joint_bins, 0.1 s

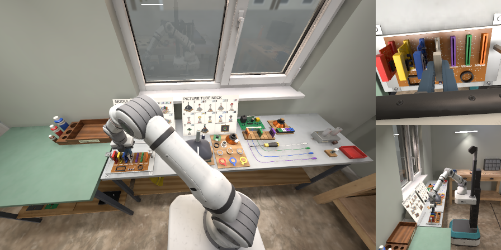R joints -52 49 85 0 46 51, 439 492 91, 0 0 -100, 2 -100 0, 11. Torso joints 479. Base. Camera 3 146 771, 69 -4 -72, -5 -100 0

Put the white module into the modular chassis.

128 129 128 128 127 128 0 128 128 128 128
